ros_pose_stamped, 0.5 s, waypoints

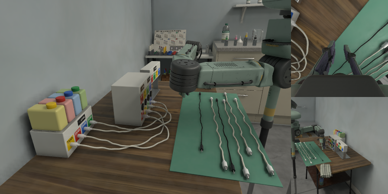R 465 -335 841, 7 -14 -99, -94 -34 -2, 26. Base. Camera 775 649 1229, -8 -92 -37, -99 11 -4
pose: {position: {x: 0.4646, y: -0.3350, z: 0.8406}, orientation: {x: 0.815, y: -0.575, z: 0.069, w: 0.035}}
gripper: {position: 0.0256}
base: {forward: 0.0000, left: 0.0000, turn_left: 0.000}

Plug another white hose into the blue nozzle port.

pose: {position: {x: 0.2925, y: -0.4022, z: 0.8399}, orientation: {x: 0.603, y: -0.796, z: 0.031, w: 0.044}}
base: {forward: -0.0001, left: 0.0000, turn_left: 0.000}
